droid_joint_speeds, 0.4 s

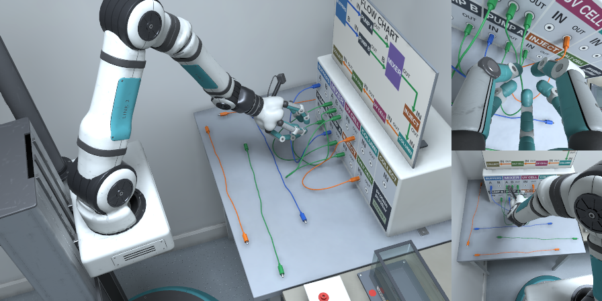R joints -30 25 127 68 -35 78, 605 159 185, 76 -18 -63, -44 -85 -28, 29, tips 0 -23 147, 22 -7 147, 13 18 147, -13 18 147, -21 -7 147. Torso joints 714. Camera 163 -771 1170, 16 68 -72, 94 -33 -10

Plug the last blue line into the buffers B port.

[0.03, -0.06, 0.02, 0.90, 0.00, -0.31, 0.81, 0.000, 0.000, 0.000, 0.000, 0.000, 0.000, 0.000, 0.000, 0.000, 0.000, 0.000, 0.000, 0.000, 0.000, 0.000, 0.000]
